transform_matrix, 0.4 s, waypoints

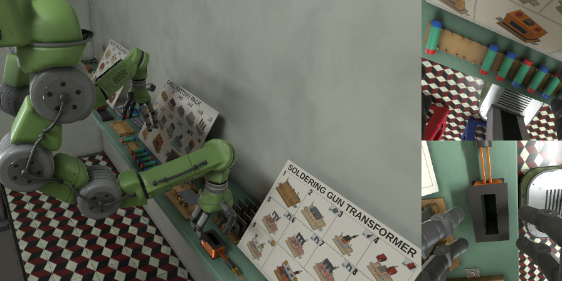R 429 -235 67, 0 0 -100, -100 5 0, 53, tips 18 -35 147, 18 34 146, -18 34 147, -18 -34 146. L 440 370 150, 0 0 -100, 39 -92 0, 126, tips 18 74 147, 18 -74 147, -18 -74 147, -18 74 147. Base. Camera -22 -911 787, 47 75 -47, 86 -51 6
right matrix: -0.045 -0.999 -0.005 0.429 -0.999 0.045 0.004 -0.235 -0.004 0.005 -1.000 0.067; gripper: 0.053; thumb: 0.018 -0.035 0.147; index: 0.018 0.034 0.146; middle: -0.018 0.034 0.147; ring: -0.018 -0.034 0.146
left matrix: 0.922 0.388 0.000 0.440 0.388 -0.922 0.000 0.370 0.000 0.000 -1.000 0.150; gripper: 0.126; thumb: 0.018 0.074 0.147; index: 0.018 -0.074 0.147; middle: -0.018 -0.074 0.147; ring: -0.018 0.074 0.147
base: 0.000 0.000 0.000

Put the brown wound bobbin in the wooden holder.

right matrix: 0.005 -1.000 -0.005 0.429 -1.000 -0.005 0.004 -0.243 -0.004 0.005 -1.000 0.067; gripper: 0.054; index: 0.018 0.035 0.146; middle: -0.018 0.035 0.147; ring: -0.018 -0.035 0.147
left matrix: 0.922 0.388 0.000 0.439 0.388 -0.922 -0.001 0.371 0.000 0.001 -1.000 0.150
